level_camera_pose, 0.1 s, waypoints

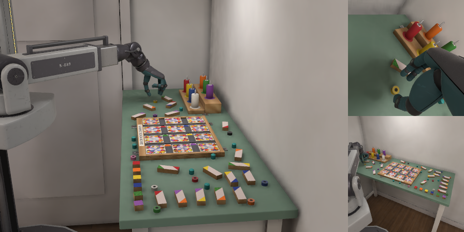R -85 510 1742, 0 100 0, 90 0 44, 37, tips 15 21 122, 24 74 123, 6 73 123, -8 32 78, -18 33 71. Base. Camera 557, 0 34 94, 100 0 0
R479627685500600500590500544037t500500500i500500500m500500500r500500500l500500500 B500500500

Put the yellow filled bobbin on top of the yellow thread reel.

R479630685500600500590500543030t500504500i500495499m500498499r500500499l501500500 B500501500
